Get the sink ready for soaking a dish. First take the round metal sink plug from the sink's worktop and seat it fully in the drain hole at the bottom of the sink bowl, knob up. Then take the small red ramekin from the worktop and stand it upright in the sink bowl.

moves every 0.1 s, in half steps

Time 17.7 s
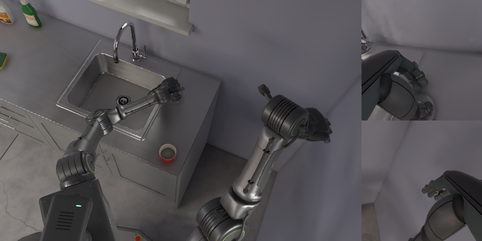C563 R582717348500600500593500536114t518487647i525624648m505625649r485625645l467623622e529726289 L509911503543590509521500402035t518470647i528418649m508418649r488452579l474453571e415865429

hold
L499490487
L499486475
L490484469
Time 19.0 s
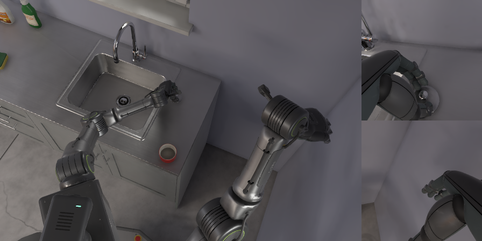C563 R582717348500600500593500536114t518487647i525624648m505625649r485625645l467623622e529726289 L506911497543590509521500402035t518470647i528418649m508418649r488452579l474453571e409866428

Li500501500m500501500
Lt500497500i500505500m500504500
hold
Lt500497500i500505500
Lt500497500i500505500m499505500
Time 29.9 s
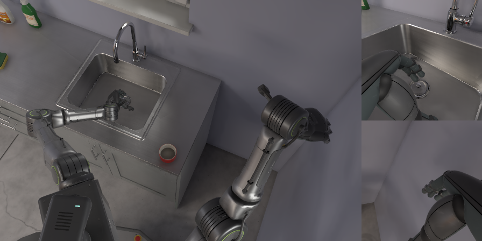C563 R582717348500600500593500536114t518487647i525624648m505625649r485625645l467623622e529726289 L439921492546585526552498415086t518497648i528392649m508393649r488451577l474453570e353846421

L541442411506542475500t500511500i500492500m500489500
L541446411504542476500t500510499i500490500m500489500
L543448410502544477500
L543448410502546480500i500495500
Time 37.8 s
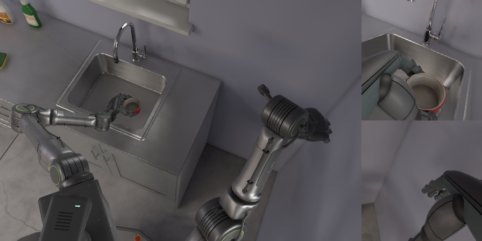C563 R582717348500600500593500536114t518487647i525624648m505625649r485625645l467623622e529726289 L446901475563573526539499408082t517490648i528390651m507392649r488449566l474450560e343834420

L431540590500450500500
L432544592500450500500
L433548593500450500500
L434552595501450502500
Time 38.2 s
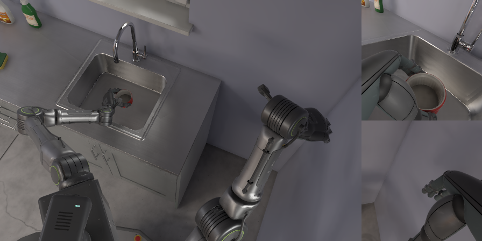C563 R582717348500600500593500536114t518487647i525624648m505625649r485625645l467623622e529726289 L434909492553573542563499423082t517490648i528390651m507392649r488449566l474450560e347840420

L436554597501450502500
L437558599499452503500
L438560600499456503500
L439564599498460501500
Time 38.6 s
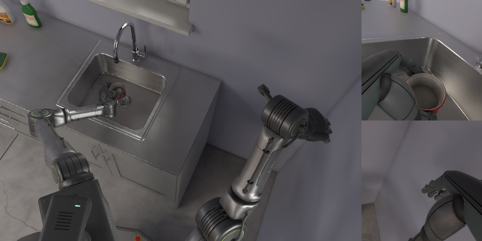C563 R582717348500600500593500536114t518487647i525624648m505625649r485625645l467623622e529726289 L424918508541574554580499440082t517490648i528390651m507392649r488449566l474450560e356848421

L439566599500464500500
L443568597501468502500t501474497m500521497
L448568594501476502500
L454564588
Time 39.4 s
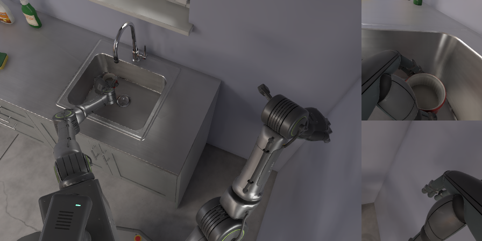C563 R582717349500600500593500536114t518487647i525624648m505625649r485625645l467623622e529726289 L409938537529574561591499458082t518490648i528390651m507392649r488449566l474450560e379860426

hold
L498498497
L500496496500498500500
hold
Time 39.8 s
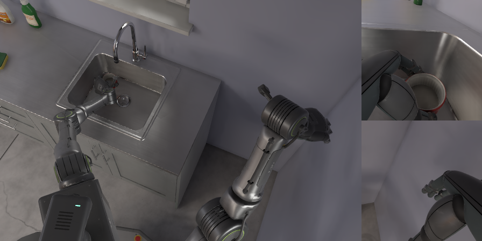C563 R582717348500600500593500536114t518487647i525624648m505625649r485625645l467623622e529726289 L409939537529574561591499458082t518490648i528390651m507392649r488449566l474450560e381861426

hold
hold
L500510500
L504524502
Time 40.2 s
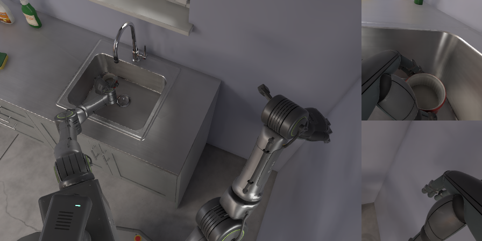C563 R582717348500600500593500536114t518487647i525624648m505625649r485625645l467623622e529726289 L409940537528574561591499459082t518490648i528390651m507392649r488449566l474450560e381861426

L506542506501500502500
L509550506t502474497i498504500
L507548503
L504536500
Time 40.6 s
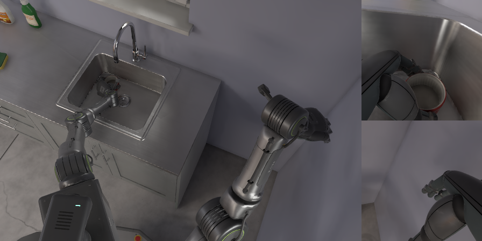C563 R582717349500600500593500536114t518487647i525624648m505625649r485625645l467623622e529726289 L410948539528574561591500458081t519490648i527390651m507392649r488449566l474450560e392865426

L500526496
L497518495
L499510494500500500500
Lt499474497m501521497
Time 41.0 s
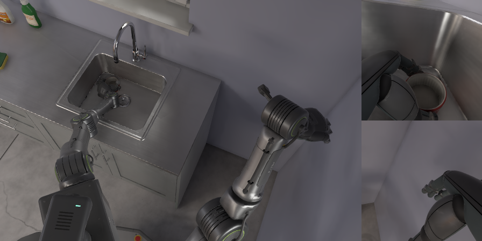C563 R582717348500600500593500536114t518487647i525624648m505625649r485625645l467623622e529726289 L410952539528574562591501458081t519490648i527390651m507392649r488449566l474450560e398867426

hold
hold
hold
hold
Lt499487499i500502500m500511499
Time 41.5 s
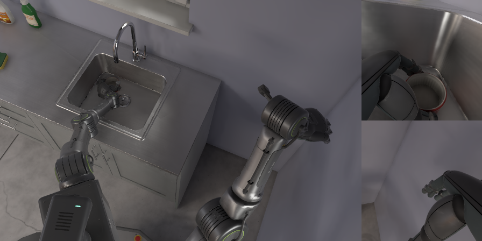C563 R582717348500600500593500536114t518487647i525624648m505625649r485625645l467623622e529726289 L410952539528574562591501458082t519491648i527390651m508392649r488449566l474450560e399867426

Lt499500500i500501500m500501500
Lt500501500i500499500m500499500
hold
Lt500499500i500498500m500499500
Lt500501500m500499500
L498494497t500504500i499499501m500495500r500500501
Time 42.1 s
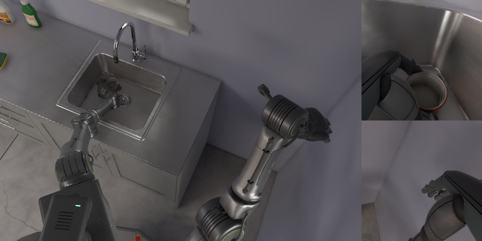C563 R582717348500600500593500536114t518487647i525624648m505625649r485625645l467623622e529726289 L410952539528574561591500458087t519493648i527388651m508390649r488449566l474450560e399867426

Lt499512500i500495500m499492500r500501502l500501502
Lt499515500i500493499m499490500r500502507l501503506
Lt499514499i501489497m499490500r500502505l500502504
Lt500508499i501493498m500494500l501502506
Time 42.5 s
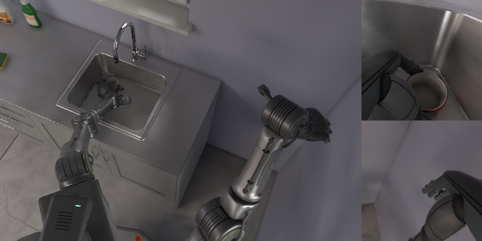C563 R582717348500600500593500536114t518487647i525624648m505625649r485625645l467623622e529726289 L410952539528574561591500458112t518509648i527379650m507379649r488451572l474453565e399867426

Lm500498500r500502504l501501505
hold
Lr500501503
Lr500500502l500500501
L500494496
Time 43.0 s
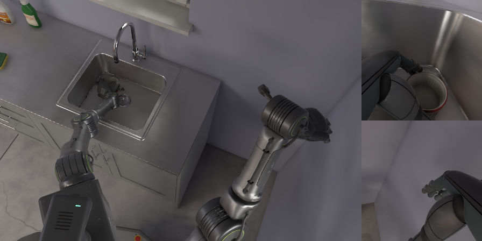C563 R582717348500600500593500536114t518487647i525624648m505625649r485625645l467623622e529726289 L410952539528574561591500458114t518512647i528376648m507376649r488453577l475454570e399867426

Lr500499502
L500492496
L497484495
L496468493
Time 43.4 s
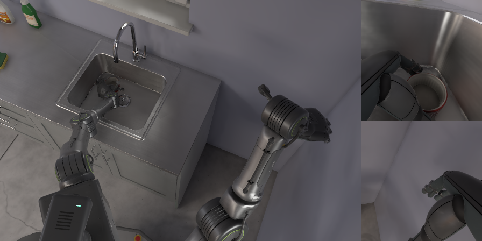C563 R582717348500600500593500536114t518487647i525624648m505625649r485625645l467623622e529726289 L410951539528574561591500459114t518512647i528376648m507376649r488452578l475454571e398867426

L497448488
L498432478i500501500
L505422466
L514420451500504500500
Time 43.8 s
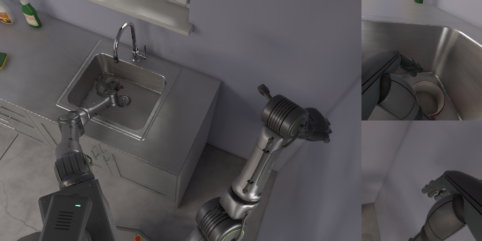C563 R582717348500600500593500536114t518487647i525624648m505625649r485625645l467623622e529726289 L410941535528574562591500459114t518512647i528377649m507376649r488452578l475454571e384863425

L524420436
L529420423502508499500
L535418412501510497500
L535418405501514497500
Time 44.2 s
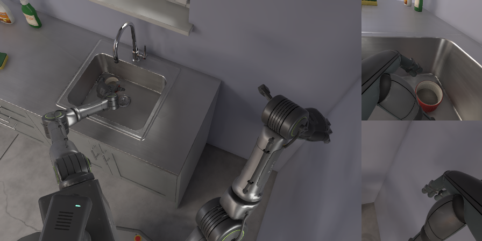C563 R582717348500600500593500536114t518487647i525624648m505625649r485625645l467623622e529726289 L416927522530573561589500455114t518512647i528377648m507376649r488452578l475454571e369857423

L535416401501514497500
L532420397502516499500
L531418398503516498500
L530420397503518498500
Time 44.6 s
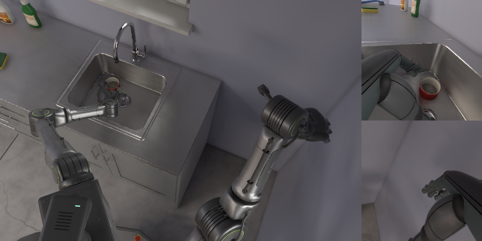C563 R582717348500600500593500536114t518487647i525624648m505625649r485625645l467623622e529726289 L422914505536573559585501448114t518512647i528377648m507376649r488452578l475454571e357849422

L527420396502518496500
L526422394501516497500
L524422395501516497500
L524426398502514499500
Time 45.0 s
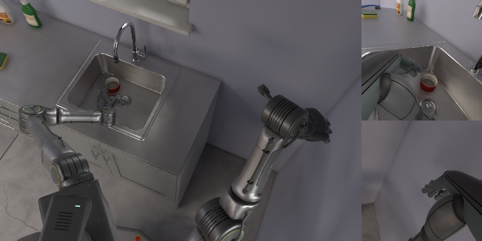C563 R582717348500600500593500536114t518487647i525624648m505625649r485625645l467623622e529726289 L427901488542572556580500440114t518512647i528377648m507376649r488452578l475454571e349840422

L522432404502512499500
L519448417502508499500
L516464436501506497500
L511480460
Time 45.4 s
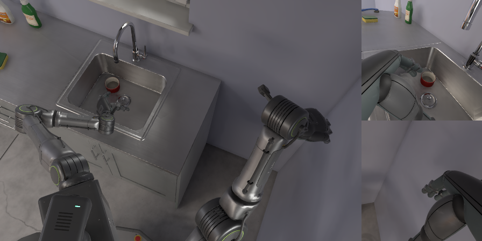C563 R582717348500600500593500536114t518487647i525624648m505625649r485625645l467623622e529726289 L430893475544571554577500437114t518512647i528377648m507376649r488452578l475454571e346837421

L506490480
hold
hold
hold
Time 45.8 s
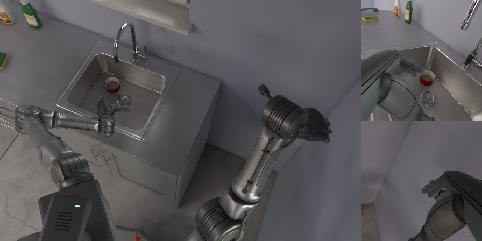C563 R582717348500600500593500536114t518487647i525624648m505625649r485625645l467623622e529726289 L431892473545571554577500436114t518512647i528377648m507376649r488452578l475454571e346838420

hold
hold
hold
hold
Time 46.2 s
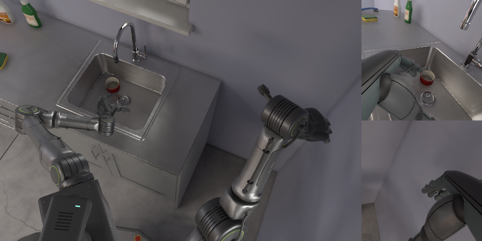C563 R582717348500600500593500536114t518487647i525624648m505625649r485625645l467623622e529726289 L431892473545571554577500436114t518512647i528377648m507376649r488452578l475454571e346838420

hold
hold
hold
hold
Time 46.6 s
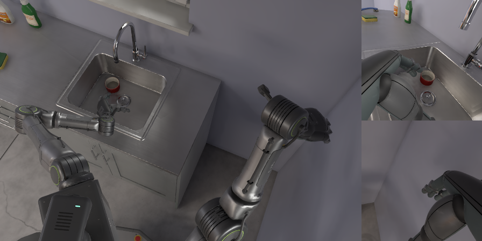C563 R582717348500600500593500536114t518487647i525624648m505625649r485625645l467623622e529726289 L431892473545571554577500436114t518512647i528377648m507376649r488452578l475454571e346838420

done
